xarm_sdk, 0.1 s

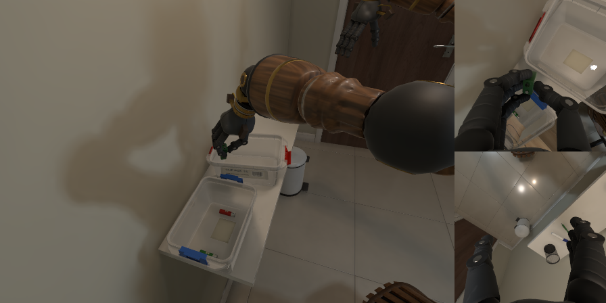R 666 41 1367, 0 0 -100, 0 100 0, 126, tips 0 -75 145, 23 74 147, 0 74 147, -23 74 147. L 545 629 1231, 29 30 -91, -14 -93 -35, 12, tips 0 14 145, 23 -6 144, 0 -16 147, -23 -5 144. Camera 17 812 1685, 72 -26 -64, -40 -91 -9
right.set_servo_cartesian([666.0, 41.4, 1367.3, 180.0, 0.0, 179.9])
right.set_gripper_position(850)
right.move_thumb(0.0, -75.3, 145.1)
right.move_index(23.0, 73.6, 146.7)
right.move_middle(0.0, 73.6, 146.7)
right.move_ring(-23.0, 73.6, 146.7)
left.set_servo_cartesian([544.7, 628.6, 1231.5, -158.8, -13.2, -13.8])
left.set_gripper_position(83)
left.move_thumb(0.0, 13.7, 145.0)
left.move_index(23.0, -5.9, 144.1)
left.move_middle(0.0, -16.3, 147.4)
left.move_ring(-23.0, -5.3, 144.0)

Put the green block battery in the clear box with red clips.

right.set_servo_cartesian([665.6, 41.4, 1367.7, 180.0, 0.0, 179.9])
left.set_servo_cartesian([562.6, 599.3, 1226.9, -159.8, -13.4, -22.0])
left.set_gripper_position(0)
left.move_thumb(0.0, 4.3, 141.0)
left.move_index(23.0, -5.7, 144.1)
left.move_middle(0.0, -2.3, 141.9)
left.move_ring(-23.0, -6.1, 144.1)
